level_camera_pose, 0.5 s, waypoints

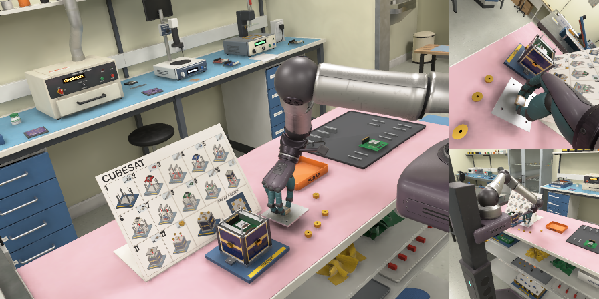R 79 675 1043, 0 100 -1, -71 0 -70, 20, tips 15 29 124, 24 64 126, 6 64 126, -10 43 56, -22 41 51. Base. Camera 1585, -6 41 91, 99 14 0
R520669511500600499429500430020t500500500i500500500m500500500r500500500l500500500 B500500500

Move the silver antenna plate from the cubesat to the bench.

R520676511500600500428500430005t501517495i499492498m499492497l501499501
